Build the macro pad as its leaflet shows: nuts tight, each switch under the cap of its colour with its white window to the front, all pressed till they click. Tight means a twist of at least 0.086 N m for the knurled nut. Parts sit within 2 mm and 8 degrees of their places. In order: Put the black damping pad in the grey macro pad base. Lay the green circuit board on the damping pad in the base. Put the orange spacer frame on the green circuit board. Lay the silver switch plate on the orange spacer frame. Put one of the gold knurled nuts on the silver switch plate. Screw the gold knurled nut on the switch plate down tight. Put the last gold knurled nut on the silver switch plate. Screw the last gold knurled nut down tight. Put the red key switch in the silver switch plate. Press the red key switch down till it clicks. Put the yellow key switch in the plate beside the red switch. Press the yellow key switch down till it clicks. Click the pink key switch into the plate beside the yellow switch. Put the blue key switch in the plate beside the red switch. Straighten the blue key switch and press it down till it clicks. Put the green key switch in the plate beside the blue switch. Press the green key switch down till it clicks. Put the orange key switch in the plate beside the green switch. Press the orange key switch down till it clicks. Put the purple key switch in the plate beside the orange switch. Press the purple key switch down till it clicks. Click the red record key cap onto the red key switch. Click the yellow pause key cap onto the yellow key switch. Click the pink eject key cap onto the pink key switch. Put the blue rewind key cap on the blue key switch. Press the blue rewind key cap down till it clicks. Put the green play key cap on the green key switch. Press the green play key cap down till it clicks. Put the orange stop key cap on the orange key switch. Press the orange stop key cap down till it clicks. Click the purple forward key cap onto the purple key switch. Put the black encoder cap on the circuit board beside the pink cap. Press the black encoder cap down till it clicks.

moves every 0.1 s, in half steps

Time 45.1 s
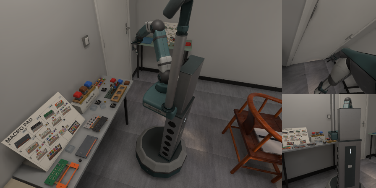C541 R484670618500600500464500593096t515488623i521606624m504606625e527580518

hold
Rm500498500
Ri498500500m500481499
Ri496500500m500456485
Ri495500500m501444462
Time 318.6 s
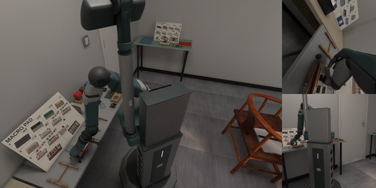C541 R396730369466590525441500419004t517532606i518557609m507544571e452597392

R500500500495508493500t503521488i506477483m500500497
R497500500484526482500t503522487m500500497
R496502502475540474500i506476482m500500497
R495502503472548474500m500500497
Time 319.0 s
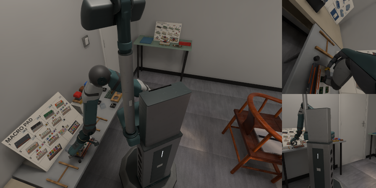C541 R396730369482597519426500432003t516532607i518557609m507544568e452596393

R496502505470550477500
R496502505470550480500t505522485m500500497
R498504506470550483500
R499504504468550486500m500500497
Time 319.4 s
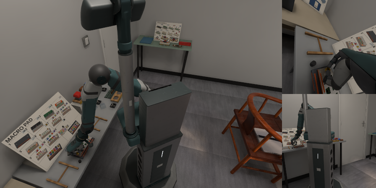C541 R396730369500600501408500462003t515532607i518557609m507544565e452596395

R499504504466550490500
R501504506465548492500
R501506506463548495500m500501499
R502508504460550498500
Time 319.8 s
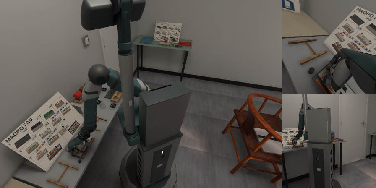C541 R397730369500597475400499496003t516533607i518557610m507544563e451596397

R502508504464542499500
R502508501479524500500
hold
R500506500498502499500
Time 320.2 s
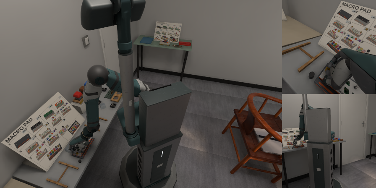C541 R397730369496593463401500511003t516533607i518557610m507545563e449598397

hold
hold
R500500500500500500500
hold
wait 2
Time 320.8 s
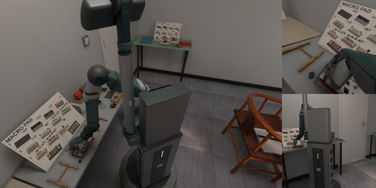C541 R397730369496593463401500511003t516533608i518557610m507545563e449598397

R500500500
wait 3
Rt505519489i505480486
R500502500t502507496i502492495
R501506498t500499500i500501500
Rt500497500i500503500
Rt500494502i499505500
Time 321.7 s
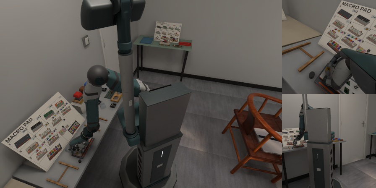C541 R397730369496593463401500511004t516532607i518558609m507545563e449598397

R500506500t500491501i498511499m500499505
Rt501494500i499509498m500498507
Rt501500498i499504498m500498508
R500498500503498500500i500499499m499500506
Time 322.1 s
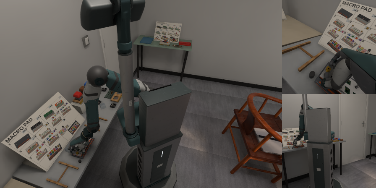C541 R397731369496593463401500511014t517526607i517568608m507543570e449598397

R498498499518480500500m499501505
R498498496537458500500
R499498494544444503500
R499496494543442508500
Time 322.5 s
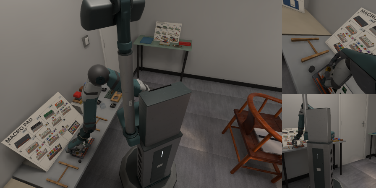C541 R397731369502599487402499481013t517527607i517566608m506544574e450597396

R499496494541442511500
R499498494538442514500
R501500496537442518500
R504500495536442522500
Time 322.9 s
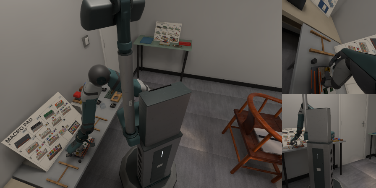C541 R396731370490599514418500442013t517527607i517566608m506544574e452596395

R505500497535442530500
R505500497533444533500
R504500495522464524500
R503500497509484511500
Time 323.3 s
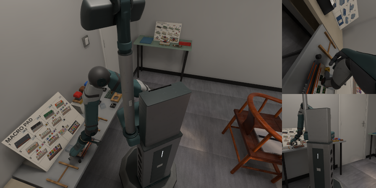C541 R396730369466591525440500420013t517527607i517566608m506544574e452597392

hold
hold
Rt501503500i501495500
hold
Rt501503500i501495500
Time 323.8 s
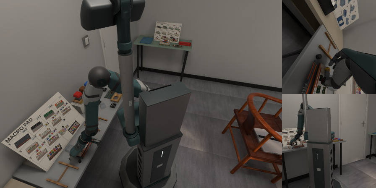C541 R396730369466591525441500419009t518529607i518563608m506544574e452597392

Rt500503500i500495500
Rt500503500i500495500
Rt499498500i500495500
Rt500497499i501495500
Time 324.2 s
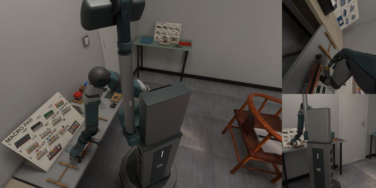C541 R396730369466591525441500419005t518531607i518558608m506544574e452597392

Ri501495500
Rt500503499i500498499
Rt501512496i502491494m500500498
Rt502520491i503484488m500500497
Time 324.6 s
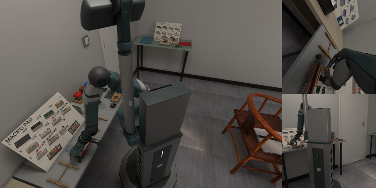C541 R396730369466591525441500419004t518531607i519557609m506544573e452597392

Rt503523488i505480484
R500502500498502499500t502522487i504479483m500500497
R497502500489518488500t503523486i505477482m500500497
R495502503478536476500m500500497
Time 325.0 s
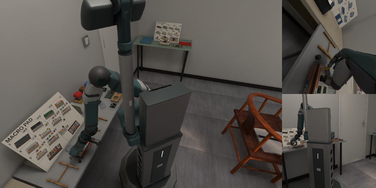C541 R396730369470592524437500422003t517532607i518558609m506544570e452596393

R495502503472546474500m500500497
R495502503471550476500
R496502505470550477500t505523485m500500497
R496504505469550482500
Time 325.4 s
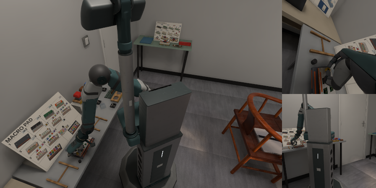C541 R396730369495600508413500451003t515533607i518557609m506544566e452596395

R498504506469550484500m500500497
R499506507466550487500
R501506506466550490500
R502508507464550493500i505477483m500501499
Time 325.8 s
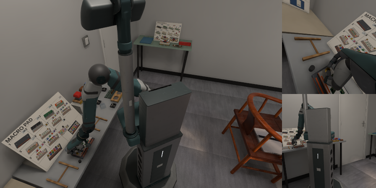C541 R396730369502599488402499479002t513533607i518557609m506544564e451596396

R502508507461550496500
R504508508460548498500
R503508505473532498500
R502508504487514500500
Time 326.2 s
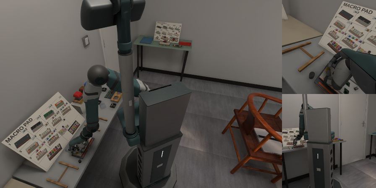C541 R396730369496593464400499510003t513533607i519557609m506545563e450598397

Rt508522484i505477483
hold
hold
R500500500500500500500
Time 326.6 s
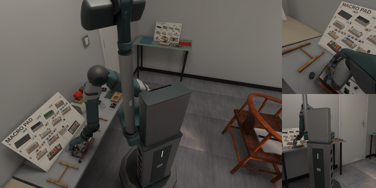C541 R396730369495593463401499510003t514533607i519557609m506545563e449598397

hold
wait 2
Rt506516491i503484490
Rt502504498i501496498
Rt500498500i500501500
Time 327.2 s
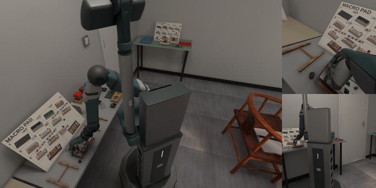C541 R396730369495593463401499510003t514533608i519558610m506545563e450598397

Rt500496501i500504500
Rt500493500i499509499m500500501
Rt501491501i498510499m500499505
Rt503497499i499506499m500498507
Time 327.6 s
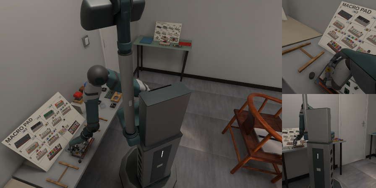C541 R396730369495593463401499510011t514528608i518563609m506545563e449598397

Rt503501499i500501499m500499508
Ri500499499m500500506
Rm500501504
hold
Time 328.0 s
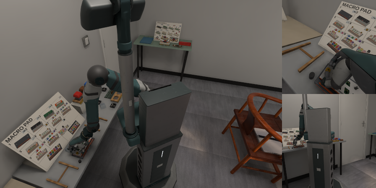C541 R396730369495593463401499510012t517527607i517566608m506544573e449598397

hold
R500502500518480497500m500500501
R500506500535460498500
R500504497543448502500
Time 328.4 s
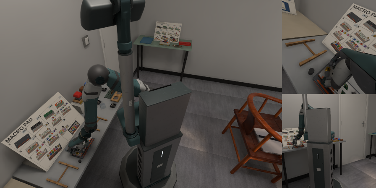C541 R397731370501598478400499492012t517528607i517566608m506544574e450597397

R499500494540446505500
R499496494538446508500
R501498496534450510500
R501500498522468508500
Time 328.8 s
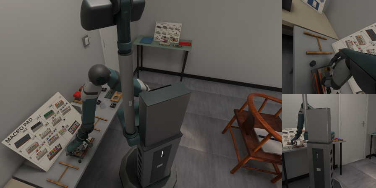C541 R396731370498600504410500457012t517528607i517566608m506543574e451596395

R501500498507488504500
hold
hold
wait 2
Rt500505500i500495500
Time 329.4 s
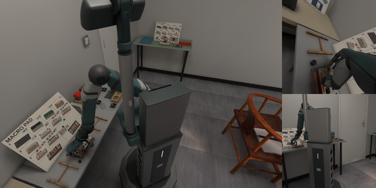C541 R396731370497600505411500455012t517528607i517566608m506543574e452596395

hold
Ri501495500
Rt500499500i500495500
Rt500497499i500495500
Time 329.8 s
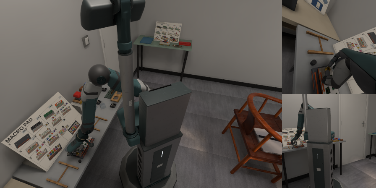C541 R396731370497600505411500455006t517531607i518560608m506543574e452596395

Ri500495500
hold
Rt501509497i501493495m500500499
Rt502518493i503486490m500500497
Rt503523488i505481485
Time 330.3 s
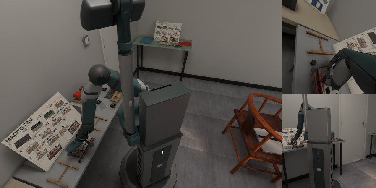C541 R396731370497600505411500455004t517532606i519558608m506544572e452596395

Rt502519490i504482487m500500497
Rt502520488i504479484m500500497
R499502502494508498500t503520488m500500497
R499502502485524493500m500500497
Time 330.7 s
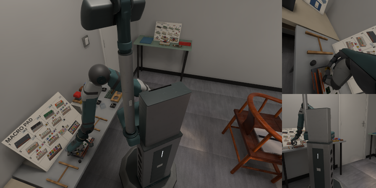C541 R396731370498600504410500457003t517533606i519559609m506544569e452596395

R499502504476536491500m500500497
R499504504472540493500
R499504504471540494500m500500497
R499504504470540496500
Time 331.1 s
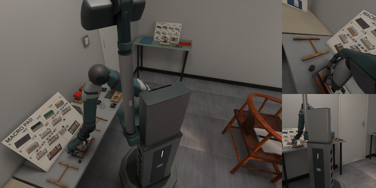C541 R397731369502599486402499482002t515534606i519559609m506544566e451596396

R501504506469542497500
R501504506466542497500m500501498
R501504506472532500500
R499504504484518500500
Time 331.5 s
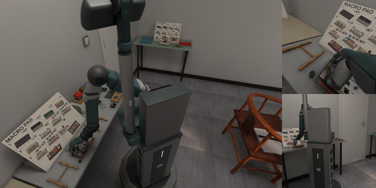C541 R397731369496593464400500510002t514534605i519559609m506545563e449598397

hold
hold
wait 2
R500500500500500500500
hold
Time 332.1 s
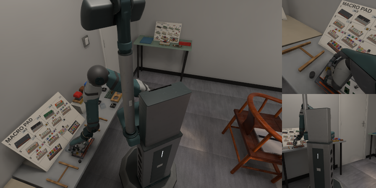C541 R397730369496593463401500511002t514535606i519559609m506545563e449598397

Rt508518489i504478483
hold
Rt505511494i502485490
Rt501502499i501497499
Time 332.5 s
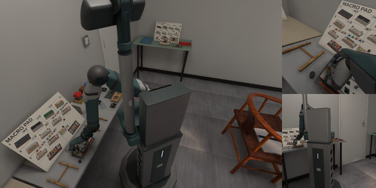C541 R397730369496593463401500510002t514534606i519559609m506545563e449598397

Rt500498500i500502500
Rt500496501i500504500
Rt500492500i499509499m500500502
Rt502493502m500499506
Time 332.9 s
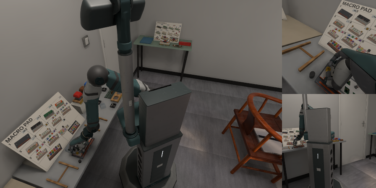C541 R397731369496593463401500511011t514529606i519565609m506545564e449598397

Rt503497500i499504499
Ri499500499m500500506
Rm500500506
Rt501501500
